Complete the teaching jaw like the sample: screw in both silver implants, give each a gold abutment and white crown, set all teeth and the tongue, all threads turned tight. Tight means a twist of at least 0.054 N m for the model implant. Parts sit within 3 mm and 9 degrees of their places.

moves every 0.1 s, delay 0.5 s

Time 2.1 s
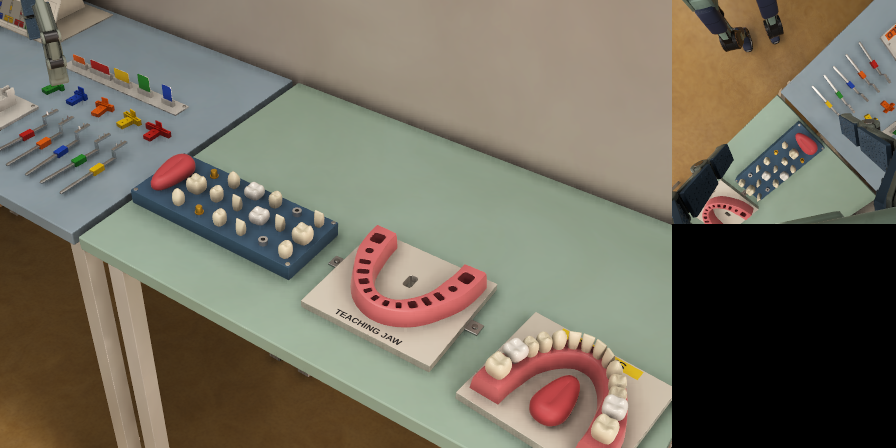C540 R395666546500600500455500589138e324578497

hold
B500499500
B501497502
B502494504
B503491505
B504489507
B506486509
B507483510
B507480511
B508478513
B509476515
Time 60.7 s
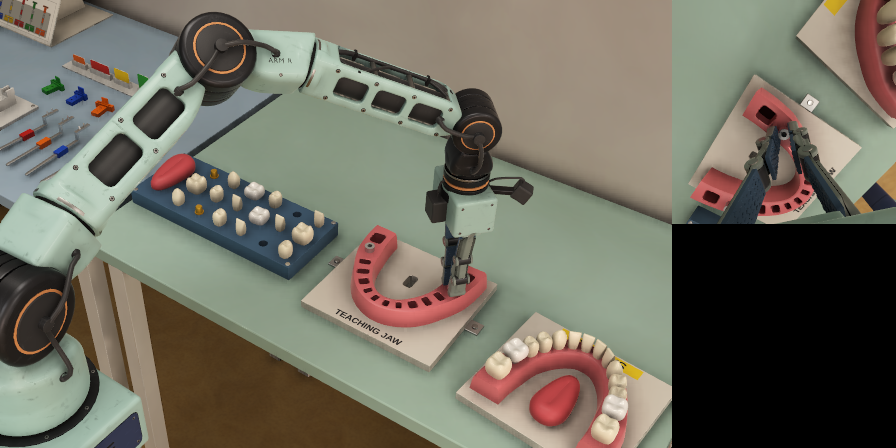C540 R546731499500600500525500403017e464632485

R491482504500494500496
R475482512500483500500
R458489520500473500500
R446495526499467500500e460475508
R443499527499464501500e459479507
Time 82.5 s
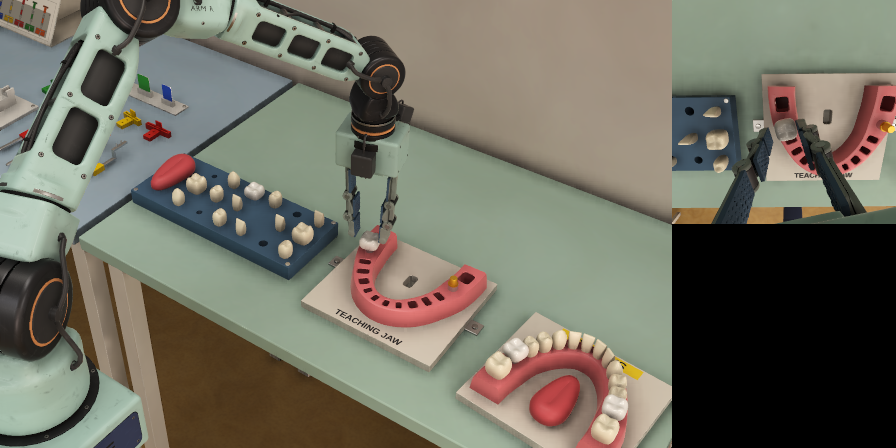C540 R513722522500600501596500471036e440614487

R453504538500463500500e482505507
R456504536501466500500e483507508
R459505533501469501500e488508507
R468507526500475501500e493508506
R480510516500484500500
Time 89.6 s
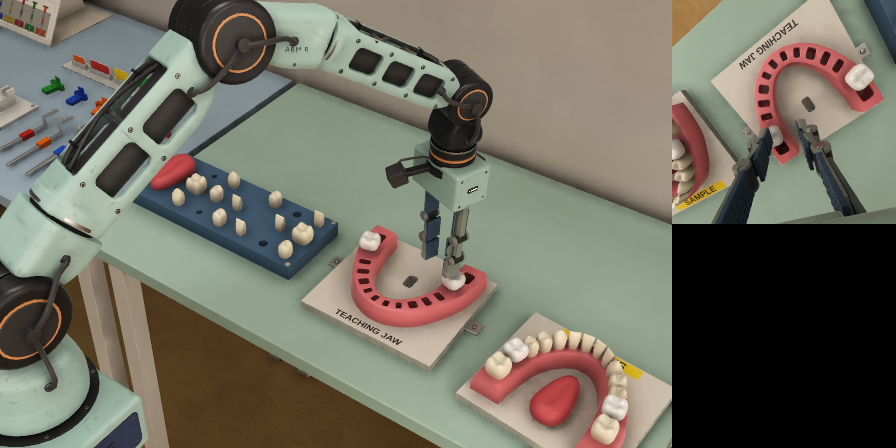C540 R536721504500600501453499588036e466610468

R449504529500533500500
R456505524500529501500
R470508517500521501500
R483510510500512500500
R492507504500506500500
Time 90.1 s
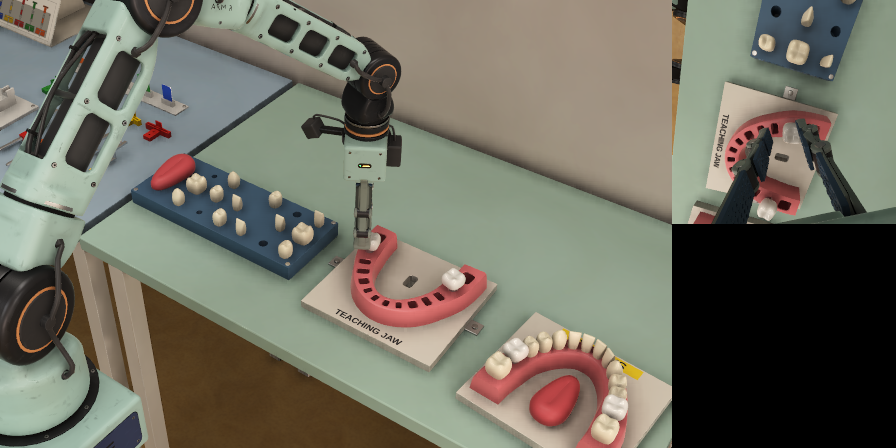C540 R506723521499600501519499598036e444605478

hold
hold
hold
R500504500
R500509500
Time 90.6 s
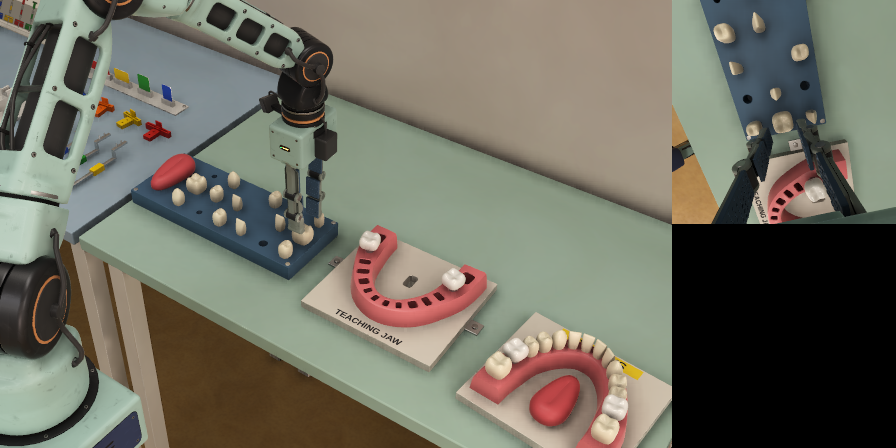C540 R488727531500600501557500582036e433606483

R501513500
R501514500
R500512500
R500508500500500500463
R500504500
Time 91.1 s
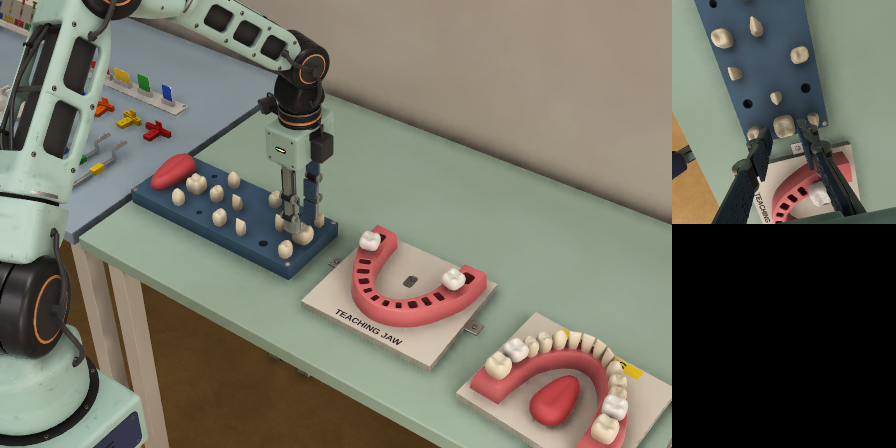C540 R488728531500600501557500582036e434607484

hold
hold
R500499500
R500489500
R501477500500501500500
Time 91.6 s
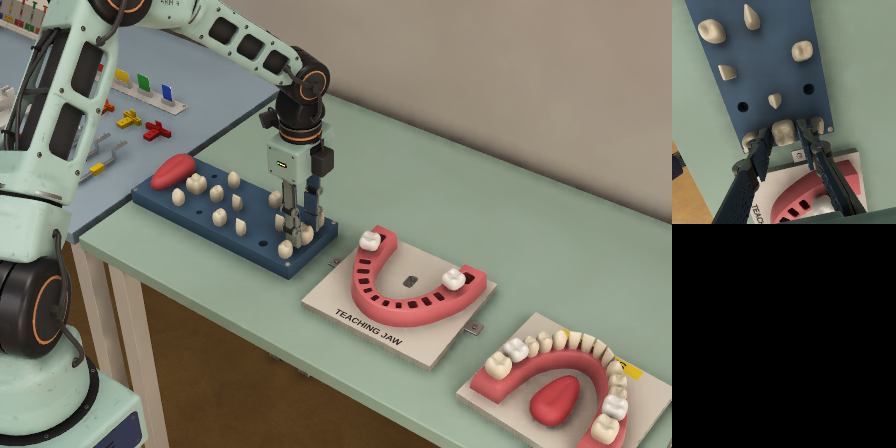C540 R488734531500600500557500582030e435610486

R504464500500506500500
R509458499500514501500
R518467498500525501500
R525480497500534500500
R528491497499539500500
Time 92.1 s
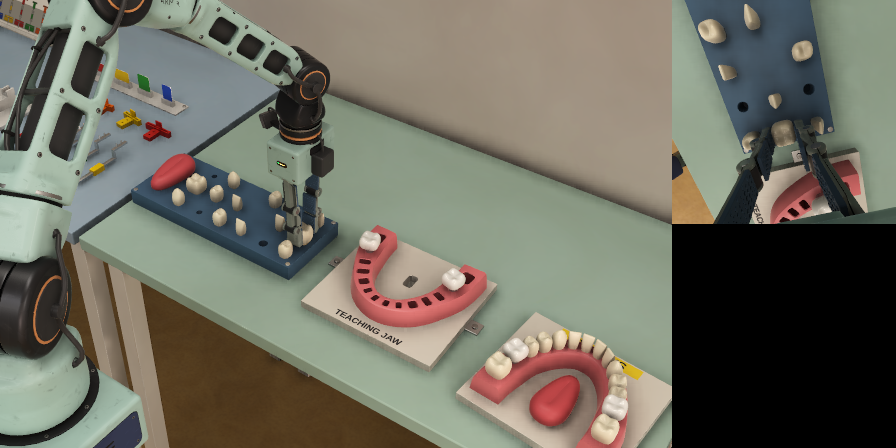C540 R488731531500600500557500582029e434608484

R528497497499540500500
R528500497500539500500
R528500498500538499500
R528502497500539499500
R526505497500538500500
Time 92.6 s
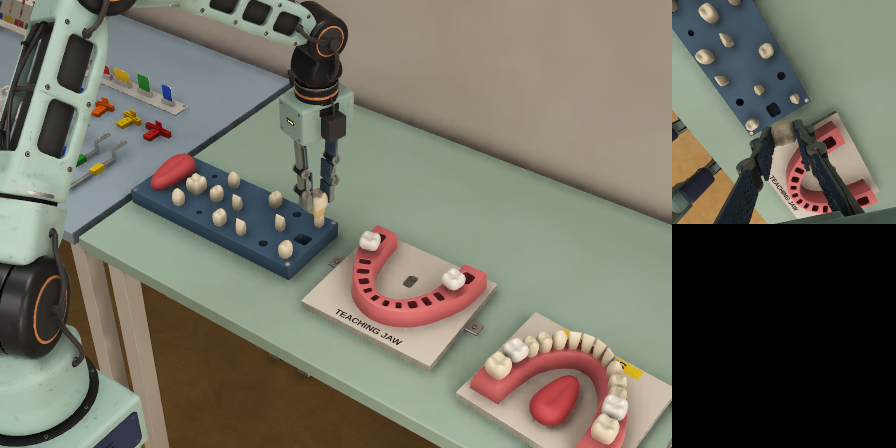C540 R497714530499600501586500550029e435606483

R522511498500531500500
R517517498500523499500
R509520500500512499500
R503517500
R500510500
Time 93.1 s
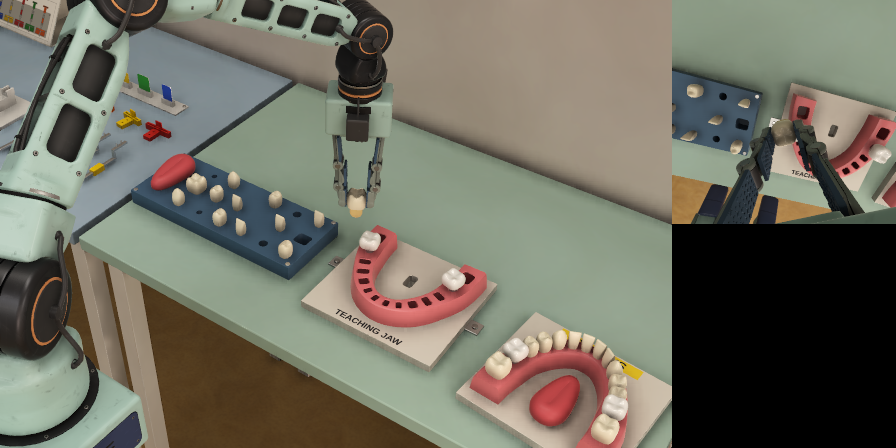C540 R512715528499600500597501478029e442616488

R499503500501500500500
hold
hold
R500501499
R500503499e497504503
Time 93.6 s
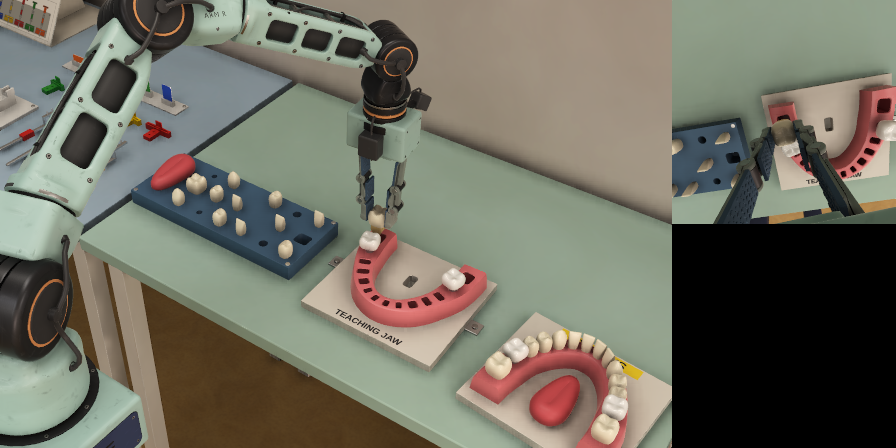C540 R518723528499600500587500451029e446622491

R500503499e498504503
R500503500
R500505499
R500508500
R500509500
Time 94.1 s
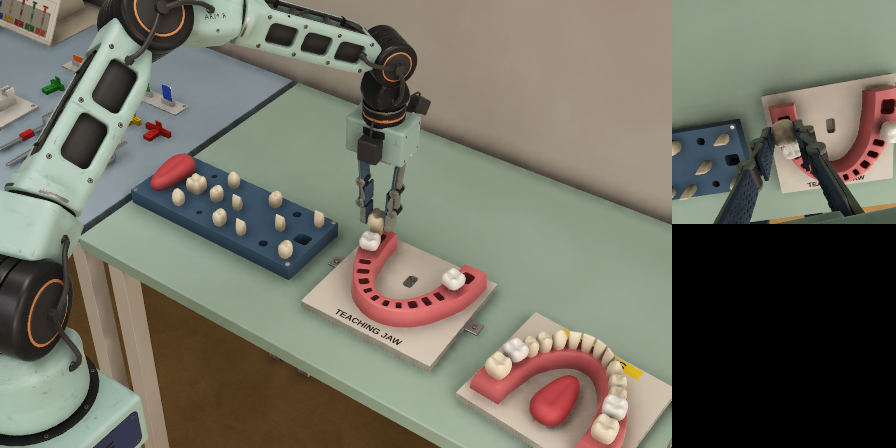C540 R518724528499600501587501451029e445623491

R500508500
R500508500
R500508500
R500505500
hold
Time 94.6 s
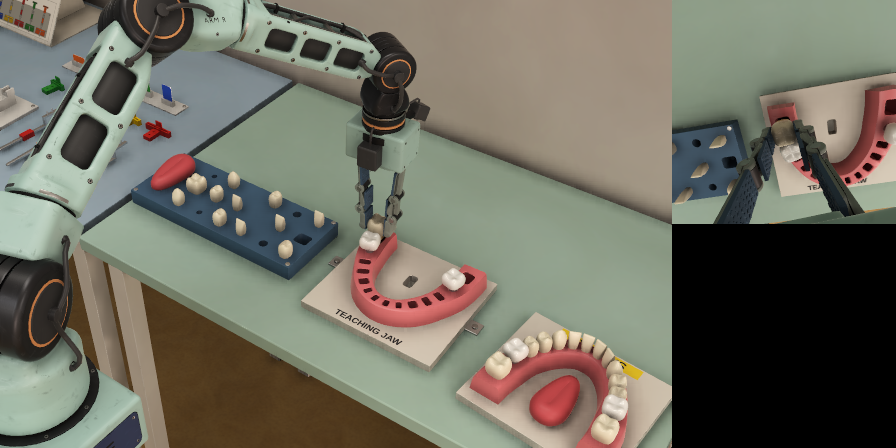C540 R518727527499600500587501451029e446625492

hold
R499502500500500500510
R499502500500500500508
hold
R500500500
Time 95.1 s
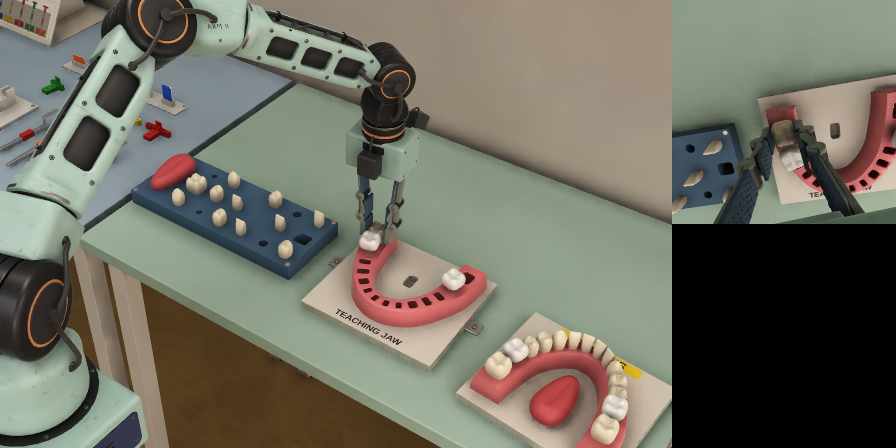C540 R518730527499600500587501451029e446626492

R500494500
R500483500
R495477502500498500500
R487479506500493500500
R474487512499485500500
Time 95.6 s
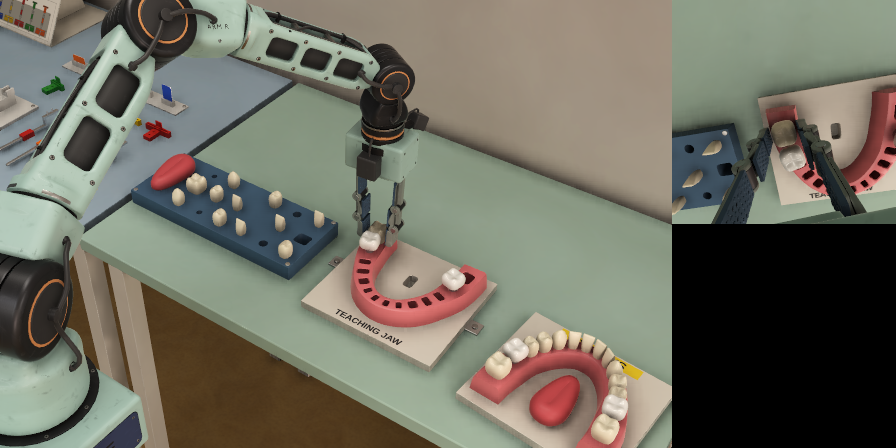C540 R518731527499600500587501451037e446626492

R459494520499477500500
R448499525500472500500
R445502525500471500500
R445503525500470500500
R446503525500470501500
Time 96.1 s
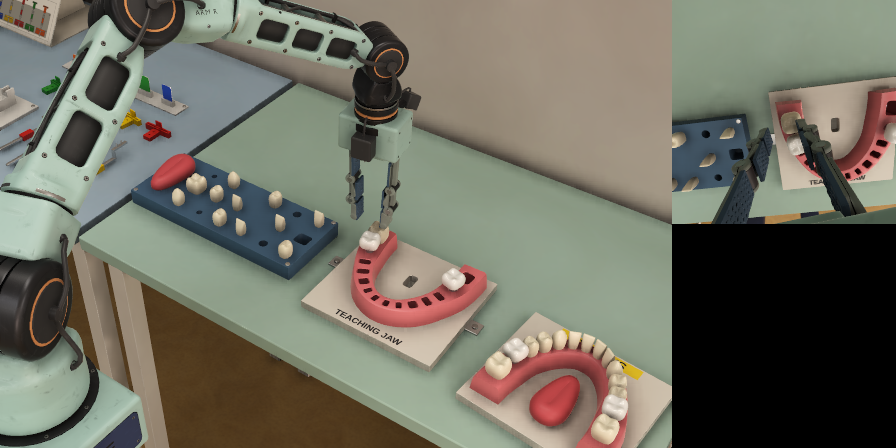C540 R512721530499600500592501462037e441620491

R445502526500470501500
R445502526500470500500
R445502526500470500500
R446503526500470500500e478503503
R448504525500471501500
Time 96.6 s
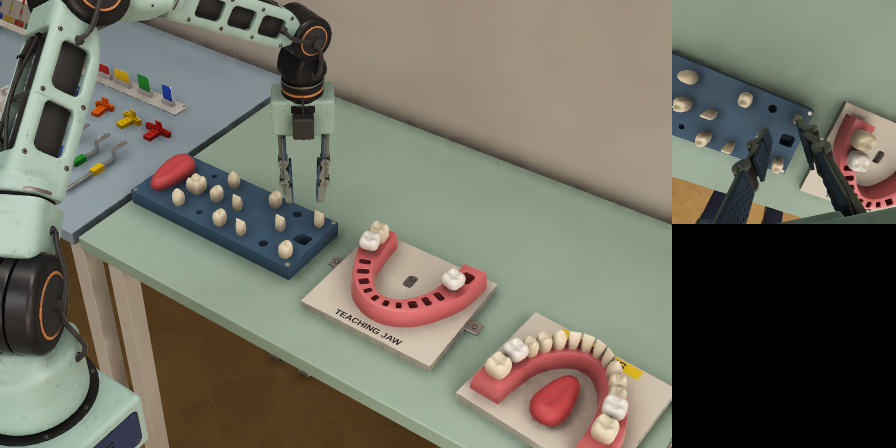C540 R482722544500600500599500517037e425613490

R452504522500475501500
R464506517500480500500
R476509511501487500500
R488508506501494501500
R496504502500498501500
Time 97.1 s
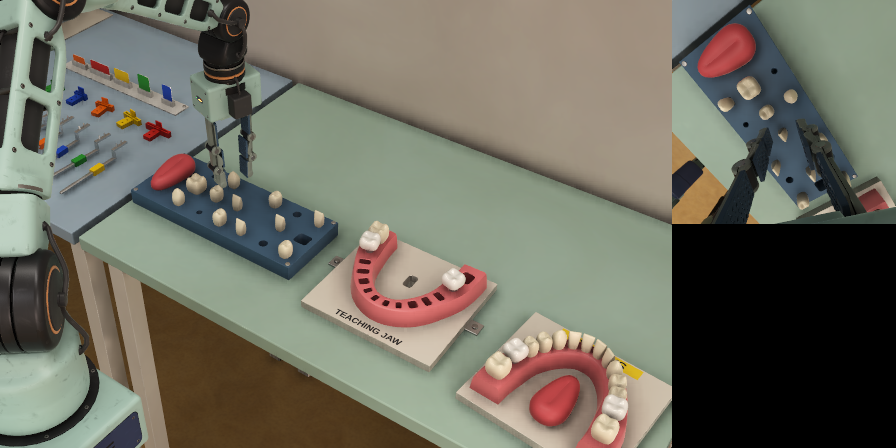C540 R452724558500600500573500568037e413613491

hold
hold
hold
R501504499
R501508499
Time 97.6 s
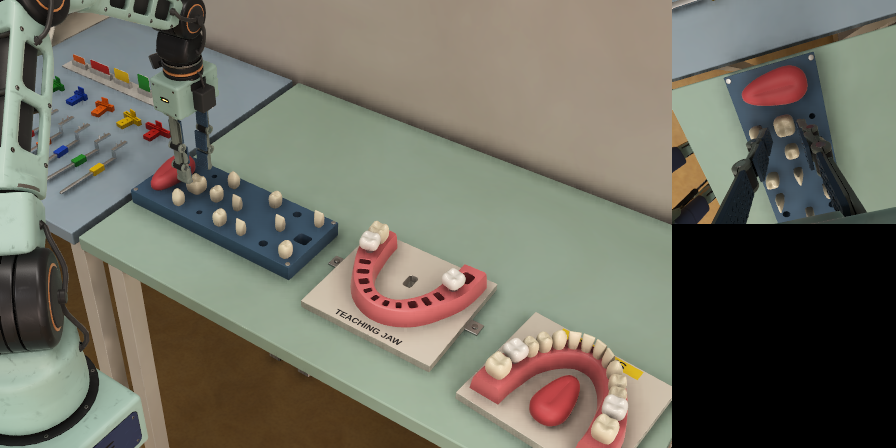C540 R440727563499600500557500582037e409616492

R500512500
R500514500
R500513500
R500508500501500500463
R500504500
R500501500500500500500
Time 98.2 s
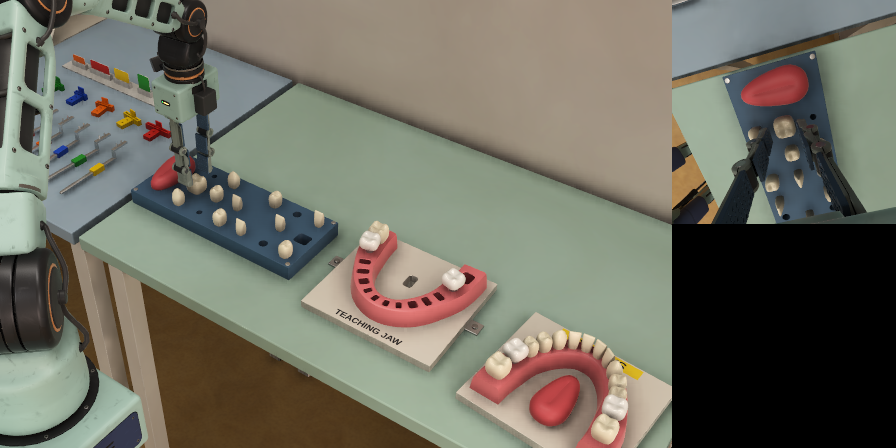C540 R441729563499600500557501582037e410617493

hold
hold
hold
R500498500
R500488500
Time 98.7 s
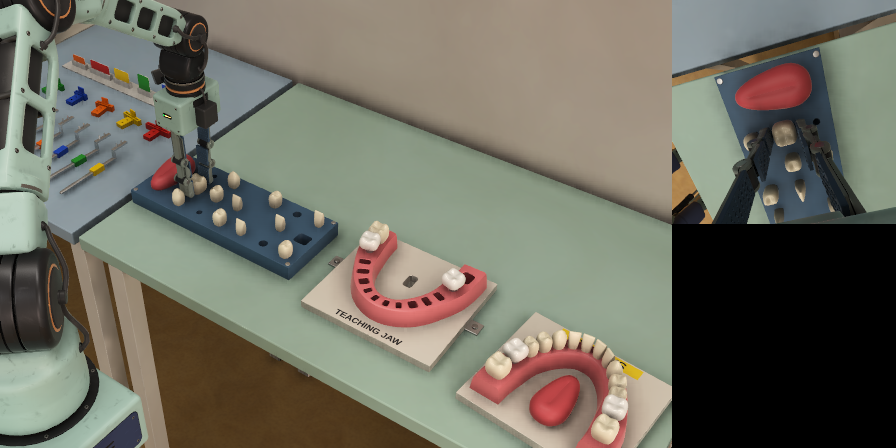C540 R441734563499600501557500582030e410619494

R501476500
R505462497500498500500
R512457493500495500500
R527466485500490500500
R542481478499484500500
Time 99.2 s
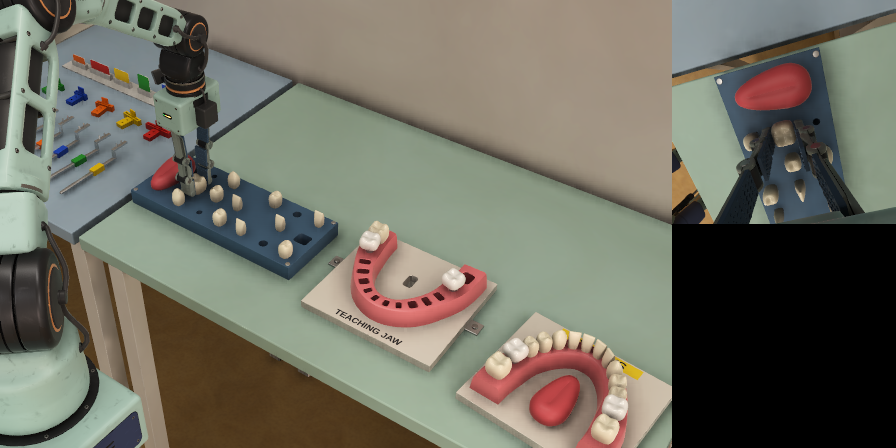C540 R441733563499600500557500582029e410618494

R551493474499481501500
R553498472500480500500
R553500471500480500500
R553500471500480499500e528496492
R554500472500479499500e528498492
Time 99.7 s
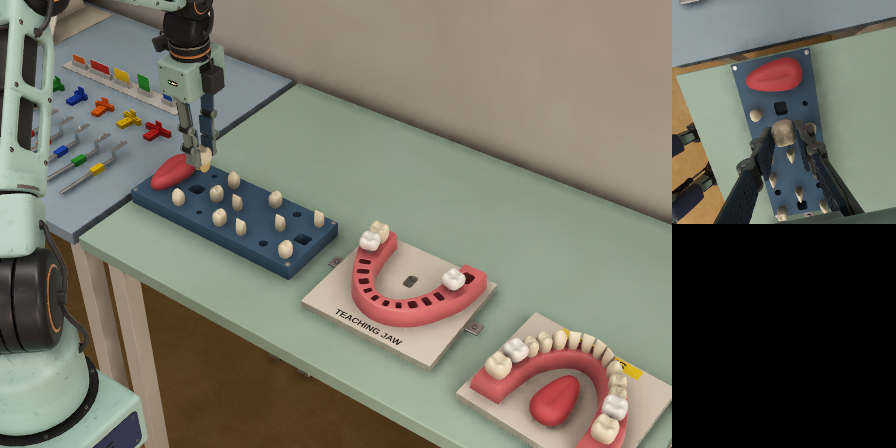C540 R449715559500600501547499588029e416607486

R553500472499479500500e530500492
R554500471499479500500e532502491
R554500471500480500500
R554500472500480499500
R554500472500479499500
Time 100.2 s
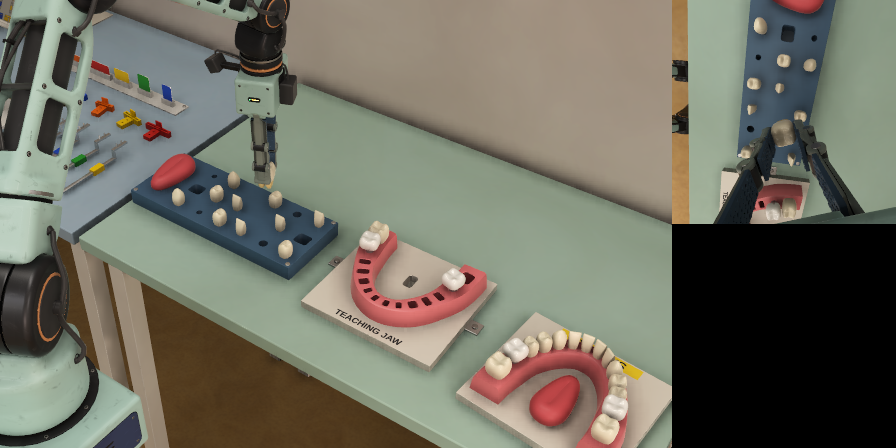C540 R479714543499600501510499599029e432604481

R553500472500479500500
R553500471500480500500
R553500472501480499500
R552500472501479499500
R551501473500480499500
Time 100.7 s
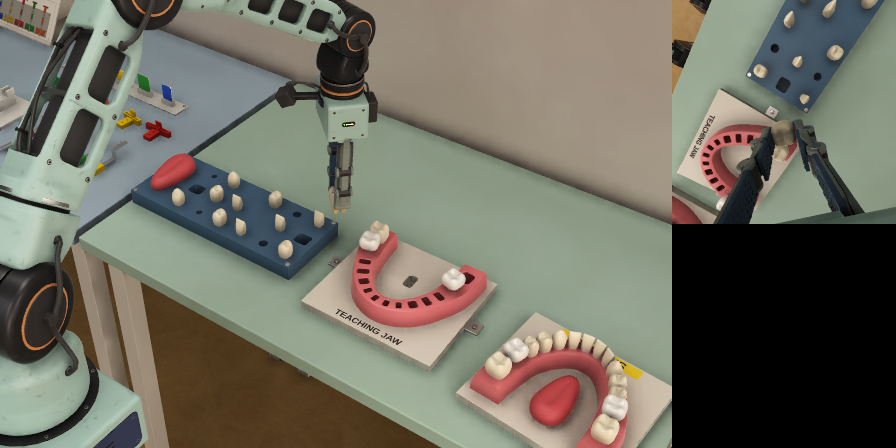C540 R509714528499600500471499596029e451606476

R548504475500482500500
R535510482500487500500
R522517488500491499500
R510519495
R503518499
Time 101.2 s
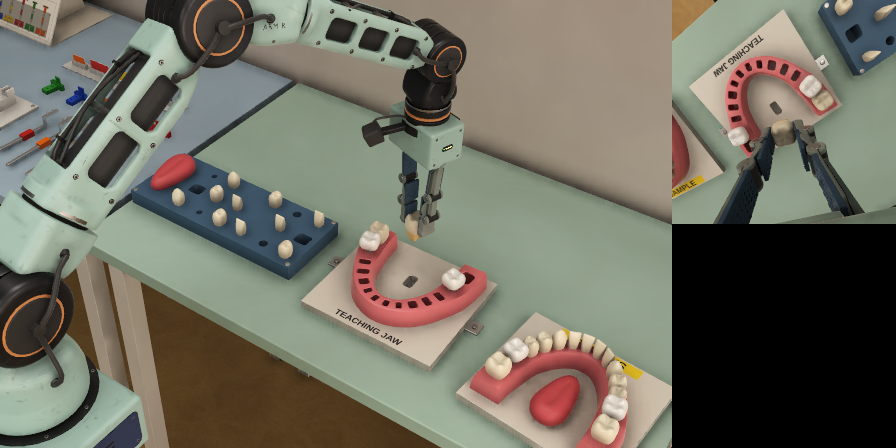C540 R538714512499600501436499577029e470615468

R500511500
hold
hold
hold
hold
